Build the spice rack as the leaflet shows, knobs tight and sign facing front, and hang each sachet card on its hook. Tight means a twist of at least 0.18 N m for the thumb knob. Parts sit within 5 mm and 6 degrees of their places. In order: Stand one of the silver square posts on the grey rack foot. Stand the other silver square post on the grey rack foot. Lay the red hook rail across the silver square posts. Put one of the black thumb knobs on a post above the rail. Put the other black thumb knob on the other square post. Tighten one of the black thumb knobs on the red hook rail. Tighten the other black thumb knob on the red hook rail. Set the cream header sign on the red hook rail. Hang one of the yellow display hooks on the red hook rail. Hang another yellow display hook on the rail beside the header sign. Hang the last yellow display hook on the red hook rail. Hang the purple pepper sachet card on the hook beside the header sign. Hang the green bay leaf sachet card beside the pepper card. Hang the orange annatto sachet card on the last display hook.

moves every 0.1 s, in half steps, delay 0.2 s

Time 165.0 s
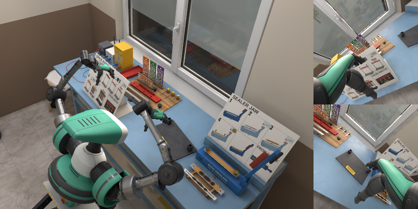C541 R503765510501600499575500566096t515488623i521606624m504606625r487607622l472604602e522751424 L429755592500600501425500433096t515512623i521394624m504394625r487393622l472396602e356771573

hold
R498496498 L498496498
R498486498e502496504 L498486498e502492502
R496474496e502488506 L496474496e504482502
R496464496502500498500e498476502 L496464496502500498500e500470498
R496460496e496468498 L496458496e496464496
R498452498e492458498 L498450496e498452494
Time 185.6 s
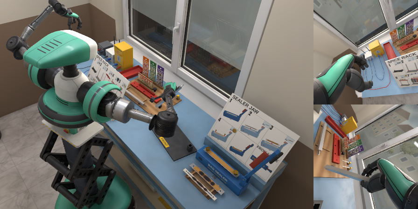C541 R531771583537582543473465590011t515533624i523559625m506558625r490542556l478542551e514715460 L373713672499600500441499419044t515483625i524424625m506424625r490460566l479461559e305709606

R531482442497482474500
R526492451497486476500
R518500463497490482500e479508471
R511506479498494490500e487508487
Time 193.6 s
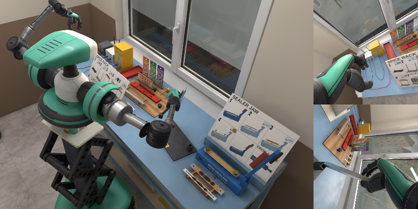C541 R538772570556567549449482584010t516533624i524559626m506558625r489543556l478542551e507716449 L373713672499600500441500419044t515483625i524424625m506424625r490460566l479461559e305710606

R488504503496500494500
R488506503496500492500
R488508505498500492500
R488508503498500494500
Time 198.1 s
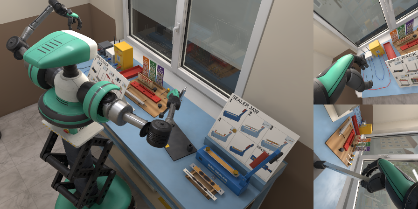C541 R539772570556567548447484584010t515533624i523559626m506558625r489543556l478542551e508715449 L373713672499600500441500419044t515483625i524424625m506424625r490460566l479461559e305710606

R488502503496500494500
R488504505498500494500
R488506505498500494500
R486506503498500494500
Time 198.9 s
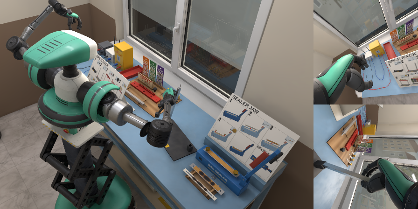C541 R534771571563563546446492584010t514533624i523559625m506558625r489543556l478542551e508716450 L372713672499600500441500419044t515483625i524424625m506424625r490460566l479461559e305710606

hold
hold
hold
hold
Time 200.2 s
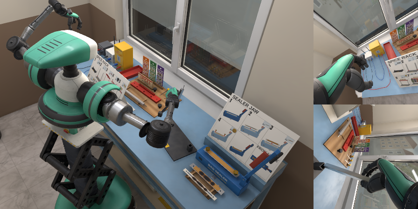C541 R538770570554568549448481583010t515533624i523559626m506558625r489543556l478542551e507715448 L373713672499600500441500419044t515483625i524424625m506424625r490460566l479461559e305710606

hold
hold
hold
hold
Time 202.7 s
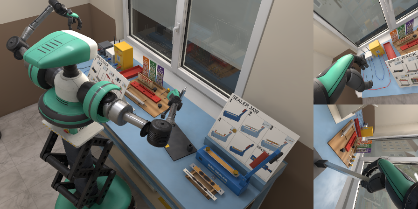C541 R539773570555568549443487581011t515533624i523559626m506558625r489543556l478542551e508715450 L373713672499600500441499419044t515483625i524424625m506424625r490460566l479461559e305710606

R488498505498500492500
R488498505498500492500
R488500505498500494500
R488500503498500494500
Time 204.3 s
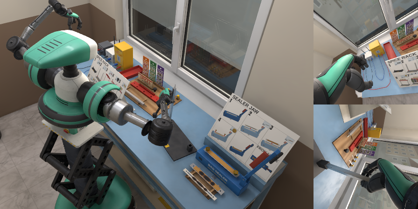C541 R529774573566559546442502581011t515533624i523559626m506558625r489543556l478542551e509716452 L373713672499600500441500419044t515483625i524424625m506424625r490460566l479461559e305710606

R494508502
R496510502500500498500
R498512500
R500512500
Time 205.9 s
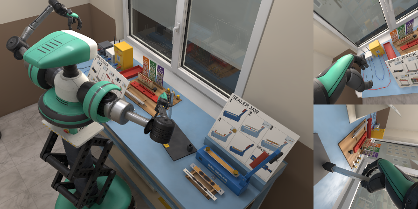C541 R528782573568558546442503581010t514533624i523559625m506558625r489543556l478542551e511717455 L373713672499600500441500419044t515483625i524424625m506424625r490460566l479461559e305710606

R500502500t502523491i499487495m500491496
R500500500t501511497i500494498m500496498
R500498500t500499500i499500500m500501500
R500498498i499501500
R496494496t500499500i499502500m500502500
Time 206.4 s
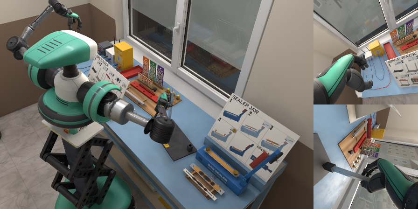C541 R528782573567558546442503581011t514532624i524559626m506558625r489543556l478542551e511717455 L373713672499600500441500419044t515483625i524424625m506424625r490460566l479461559e305710606

R492488494t500499500i500502500m500502500
R484480493500502500500t500497500i500504500m500504500
R476474493500504504500t500491500i500509500m500510500r500500503l501498502
R468474501501510514500t501493500i501508500r500499504l500499503
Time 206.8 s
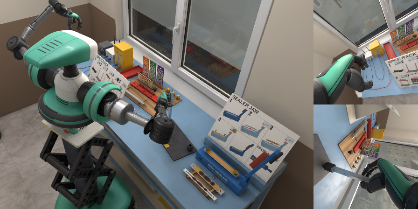C541 R527781572567558545442504581016t514530625i523562626m506561625r489543556l478542551e510716453 L373713672499600500441499419044t515483625i524424625m506424625r490460566l479461559e305710606

R465480514501516524500r500498507l501498506
R461490532502524536500l500499503
R460498548502532546500r500500503
R461502558504536554500r500500502l501499503
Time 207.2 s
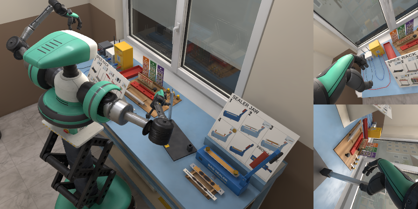C541 R520776573564566540449497586032t515523625i524570626m506570625r490541561l478540555e512716455 L373713672499600500441500419044t515483625i524424625m506424625r490460566l479461559e305710606

R461504560505538556500r500500502l501499503
R463508558505538556500e525498573
R461510558505538556500r500500502l500500502
R465514562505538556500
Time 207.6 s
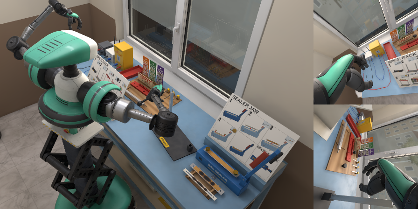C541 R511778584544586528477481595033t515523624i524570626m506570625r490541565l479539558e518717470 L373713672499600500441499419044t515483625i524424625m506424625r490460566l479461559e305710606

R465524566505538556500
R467538576504538554500r500499500
R470552583504538552500
R472566591504538552500
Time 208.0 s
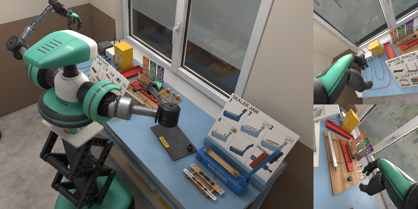C541 R503782597514597522512476596033t515523625i524570626m506570625r490541566l478539560e520720486 L373713672499600500441500419044t515483625i524424625m506424625r490460566l479461559e305710606

R472574595504536552500
R468578592506536552500
R464574586506536548500e466562580
R447566569504534546500e461560566
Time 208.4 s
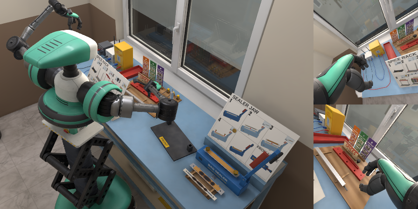C541 R496796616483596524544486589033t515523625i524570626m506570625r490540566l479539560e517731505 L373713672499600500441500419044t515483625i524424625m506424625r490460566l479461559e305710606

R430554553504530544500e460562550
R419542534504526538500e461560530
R421532520503522530500e467554520
R436518509503516520500e474538509
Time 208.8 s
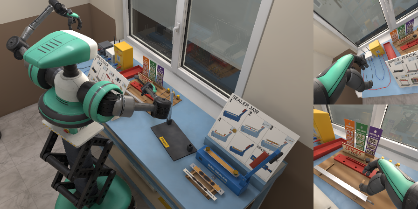C541 R483808629459585532565503576033t515523625i524570626m506570625r490540566l479539560e509743517 L373713672499600500441499419044t515483625i524424625m506424625r490460566l479461559e305710606

R458512504503510514500e482526505
R480504501502506506500e492512500
hold
R498500500500500500500
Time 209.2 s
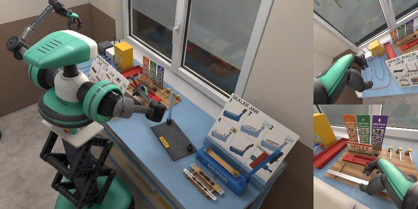C541 R471811632451579538571511569033t515523625i524570626m506570625r490540566l479539560e505749518 L373713672499600500441500419044t515483625i524424625m506424625r490460566l479461559e305710606

hold
hold
R500500498
hold
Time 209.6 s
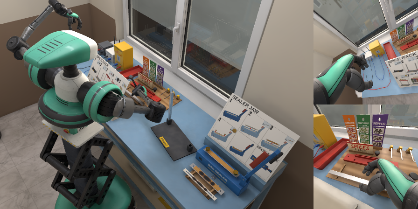C541 R470812631451578538572511569033t515523625i524570626m506570625r490540566l479539560e505749518 L373713672499600500441500419044t515483625i524424625m506424625r490460566l479461559e305710606

hold
R500514498t500503500i500496500m500497500
R500530498498500500500t500506500i500493500m500495500
R500538498
R500536498t500505500i500493500m500495500
R500528498t500505500i500493500m500495500
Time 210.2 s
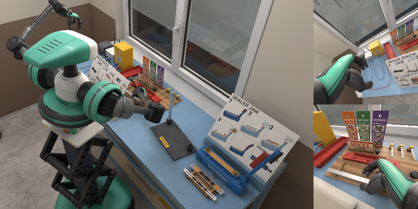C541 R470816631451579538572512569023t515527625i524565626m506566625r490540566l479539560e504751518 L373713672499600500441500419044t515483625i524424625m506424625r490460566l479461559e305710606

R500516498i500493500m500495500
R500506500t500505500i500499499m500495500
Rt500500499m500495500
Rt500502499i499496499m500499499
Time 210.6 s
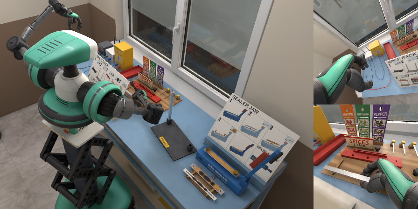C541 R471820631451579538572511569014t515531625i524559626m506561626r490540566l479539560e502753519 L373713672499600500441500419044t515483625i524424625m506424625r490460566l479461559e305710606

Rt501512496i499491498m500496497r500501499l500500499
Rt502522493i498487496m500492495r500500497l501500497
Rt503527490i497486495m500489495
R500494498i497486495r500500497l501501497
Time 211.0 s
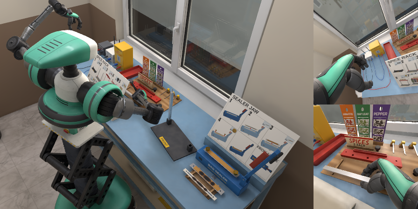C541 R470820631451579538572511569012t515532624i524557626m506559624r490540565l479539559e502753519 L373713672499600500441500419044t515483625i524424625m506424625r490460566l479461559e305710606

R500484498r500500497l501500497
R500468500t502522492i498487495m499492496
R500454502t502518494i498489496m499494498r500500497l500500498e516476499
R500450502l500500498
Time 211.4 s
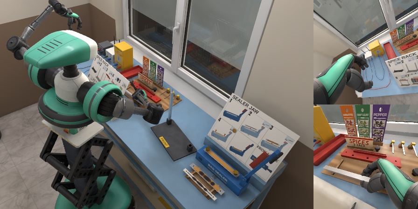C541 R470818631451579538572512569011t515532624i524557626m507559624r490540561l479539555e503752518 L373713672499600500441499419044t515483625i524424625m506424625r490460566l479461559e305710606

R500456500t502521492i497488495m499493497r500501497l500500498
R500472500t502524491i497487495m500491496r500501497l500501498
Rt503526490i497485494m500490495
Rr500501498l500501499
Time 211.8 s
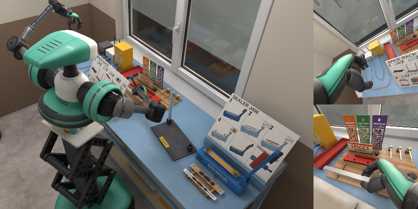C541 R470809631451579538572511569011t515532624i523558626m506559625r490540558l479540553e506748518 L373713672499600500441500419044t515483625i524424625m506424625r490460566l479461559e305710606

Rr500501499l500501499
R502498500m499491496
R510494496498500498500
R525486487494500498500r500501499l500501499
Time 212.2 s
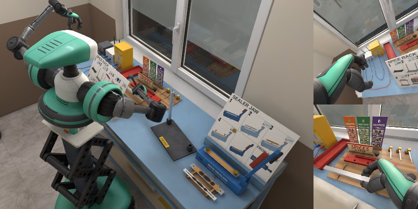C541 R471809631451579538572512569011t515532624i524557626m507558625r490541557l478541551e506748518 L373713672499600500441499419044t515483625i524424625m506424625r490460566l479461559e305710606

R549476476490500494500
R571466467486500493500
R590456460482498491500e537440472
R600450453477498489500e537434470
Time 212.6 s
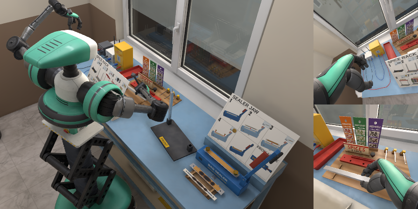C541 R480805627454583532572513568011t515532624i524557626m507559625r490542556l478542551e510743514 L373713672499600500441499419044t515483625i524424625m506424625r490460566l479461559e305710606

R606448451475500489500e530438467
R606448449475500489500e524448467
R608446451475498489500e519452471
R608450449475498489500e515460473
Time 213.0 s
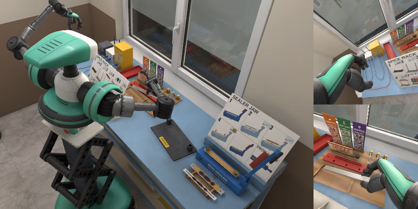C541 R501796616461590519573518565011t515532624i524557626m507559625r490542556l478542551e516731508 L373713672499600500441500419044t515483625i524424625m506424625r490460566l479461559e305710606

R606450449475500489500e511462477
R604452445475500489500e509466480
R601452441475498487500e507468480
R599454435477498487500e507472478
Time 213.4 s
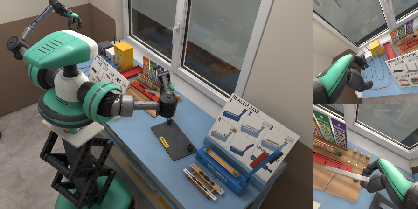C541 R523786605469595502575523562011t515532624i524557626m507559625r490542556l478542551e519723503 L373713672499600500441500419044t515483625i524424625m506424625r490460566l479461559e305710606

R595456428477500487500e507474478
R592460422475500489500e505476474
R588462420475500489500e503478476
R586464416475500487500e503480476
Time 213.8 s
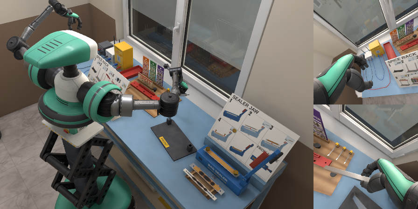C541 R543778591477596487576526559011t515532624i524557626m507559625r490542556l478542551e520717498 L373713672499600500441499419044t515483625i524424625m506424625r490460566l479461559e305710606

R576468410475498487500e503482470
R564476401475498487500
R549480392475500487500
R539484384475500487500
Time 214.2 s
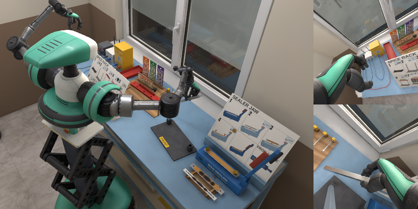C541 R559772572486594470578529555011t516532624i524557626m507559625r490542556l478542551e521714491 L373713672499600500441499419044t515483625i524424625m506424625r490460566l479461559e305710606

R531488380475500489500
R528490379475500489500m499492497r499501500
R528490379475500489500
R528490379475500487500
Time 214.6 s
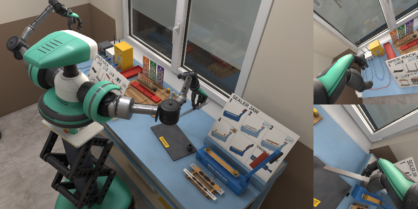C541 R567769547494589455581531550011t516532624i524557626m506559625r490542556l478542551e519713477 L373713672499600500441500419044t515483625i524424625m506424625r490460566l479461559e305710606

R527494385477500489500
R523500393480500491500
R518506415484500493500
R513512441488500495500
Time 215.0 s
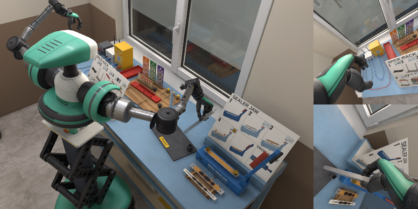C541 R573768523501581442584531545011t515533624i524557626m506559625r490543556l478542551e515713463 L373713672499600500441500419044t515483625i524424625m506424625r490460566l479461559e305710606

R507514470492500496500
R503514488
hold
hold
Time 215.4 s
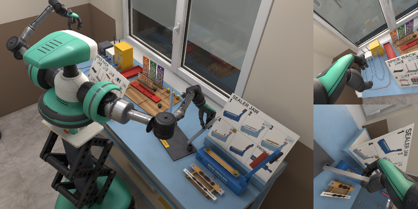C541 R575770515503577437585532543011t515533624i524557626m506559625r490543556l478542551e514714459 L373713672499600500441500419044t515483625i524424625m506424625r490460566l479461559e305710606

hold
Rt503525490i497484493
hold
hold
R500502502
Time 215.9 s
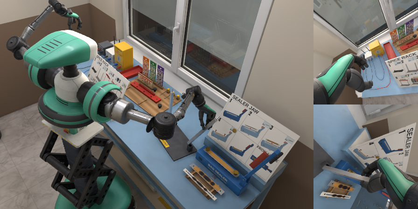C541 R575771514503577437585532543011t515533624i525557626m506559625r490543556l478542551e514714459 L373713672499600500441500419044t515483625i524424625m506424625r490460566l479461559e305710606

R500504500
R502506500498500498500
R504508498
R506510500
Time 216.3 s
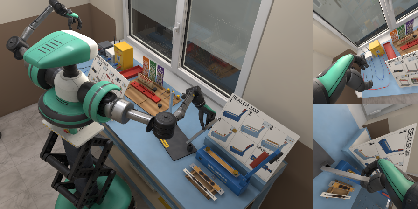C541 R575771515503577436585531543011t515533624i525557626m506559625r490543556l478542551e514714460 L373713672499600500441500419044t515483625i524424625m506424625r490460566l479461559e305710606

R506510500500500498500
R506508500
R506506498
R510502496
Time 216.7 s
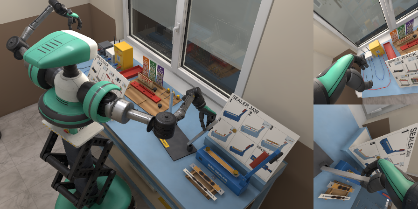C541 R576774514504577436585531543011t515533624i525557626m506559625r490543556l478542551e514714460 L373713672499600500441500419044t515483625i524424625m506424625r490460566l479461559e305710606

R510500496
R506498498500500498500
R498498502498500496500
R492496502498500492500
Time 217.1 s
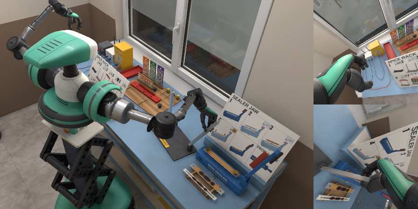C541 R578774514505577436585530543011t515533624i525557626m506559625r490543556l478542551e514715461 L373713672499600500441500419044t515483625i524424625m506424625r490460566l479461559e305710606

R488496505498500492500
R486496503498500492500
R486498505498500492500
R486498505498500492500
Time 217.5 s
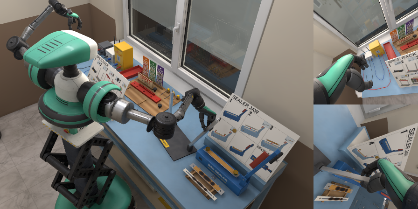C541 R576774514509575435587526542011t515533624i525557626m506559625r490543556l478542551e514715460 L373713672499600500441499419044t515483625i524424625m506424625r490460566l479461559e305710606

R488496505498502492500t504525490i495484493
R488496505498502494500
R486496505498500494500
R486496505498500492500
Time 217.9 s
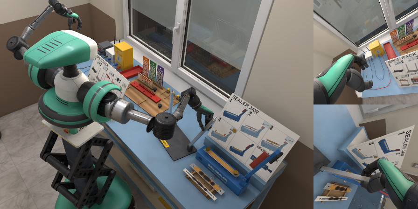C541 R574773515512574434588522541011t515533624i524557626m506559625r490543556l478542551e514715460 L373713672499600500441499419044t515483625i524424625m506424625r490460566l479461559e305710606

R486498503496500492500
R488498503496500492500
R488498505498500492500
R488496505498500492500
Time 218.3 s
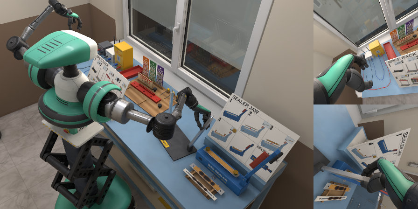C541 R571773516516572432589518541011t515533624i524557626m506559625r490543556l478542551e514715459 L373713672499600500441500419044t515483625i524424625m506424625r490460566l479461559e305710606

R486498503498500494500
R486498503498500494500
R488500503498500492500
R488500505498500492500
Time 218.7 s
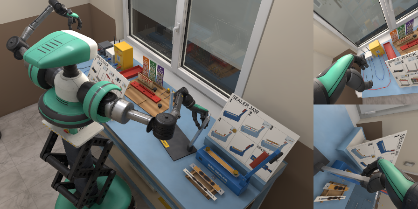C541 R569772517520570431590514541011t515533624i524557626m506559625r490543556l478542551e514715459 L373713672499600500441499419044t515483625i524424625m506424625r490460566l479461559e305710606

R486500505498500494500
R486500505498500494500
R488502505496500494500
R488502505496500492500
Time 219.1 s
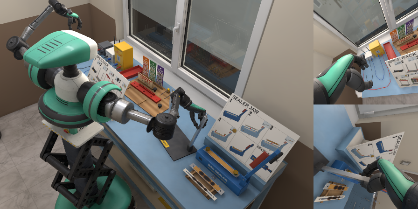C541 R566772517524568430591510541011t515533624i524557626m506559625r490543556l478542551e514716460 L373713672499600500441500419044t515483625i524424625m506424625r490460566l479461559e305710606

R488502503498500492500
R486502503498500494500
R488502503498500494500
R488504505498500494500
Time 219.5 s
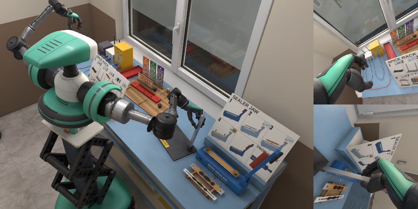C541 R564773518527565429591506540011t515533624i524557626m506559625r490543556l478542551e514716461 L373713672499600500441500419044t515483625i524424625m506424625r490460566l479461559e305710606

R488504505498500494500
R488506503498500496500
R490506502498500496500
R490506502498502494500e504498508
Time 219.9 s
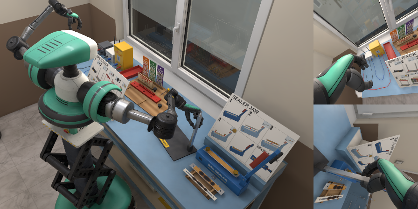C541 R562774519530563428591503541011t516533624i524557626m506559625r490543556l478542551e515717462 L373713672499600500441499419044t515483625i524424625m506424625r490460566l479461559e305710606

R488504505e504496510
R490504504500500496500t504524491i496482492e502500506
R494508502e502500506
R496512500500500498500
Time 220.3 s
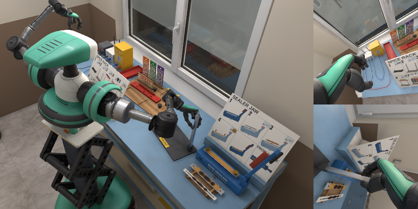C541 R560775520532561427592500540011t516533624i523557626m506559625r490543556l478542551e515717464 L373713672499600500441500419044t515483625i524424625m506424625r490460566l479461559e305709606

R500510500
R500512500
R500512500
R500512500
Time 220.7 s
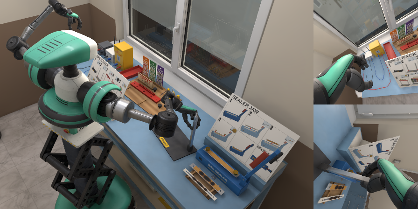C541 R560777520532561427592500540011t515533624i522557626m506559625r490543556l478542551e516717464 L373713672499600500441500419044t515483625i524424625m506424625r490460566l479461559e305710606

R500512498t504518494i499485494m500495498
R500512498t503517495i499486495m500496498
R500512500
R500512500
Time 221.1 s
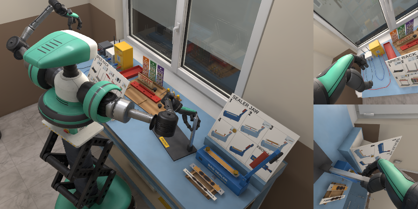C541 R559780520532561427592500540011t516532624i524557626m506559625r490543556l478542551e516717465 L373713672499600500441500419044t515483625i524424625m506424625r490460566l479461559e305710606

R500512500
R500510500
R500508500
Rt504521493i497486494m500495498
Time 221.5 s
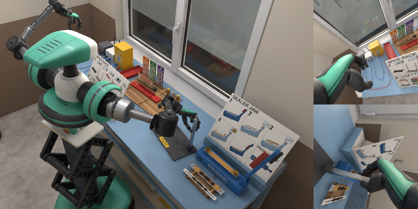C541 R560782520532561427592500540011t515532625i524557626m506559625r490543556l478542551e516718466 L373713672499600500441500419044t515483625i524424625m506424625r490460566l479461559e305710606

Rt505523491i497485493m500494497
Rt505526490i497484493m499493497
R500506498
Rt504522492i498486494
R500504498t502509498i499494498m500497499
R500502498t500499500i499500500m501500500
Rt500499500i499501500m501501500
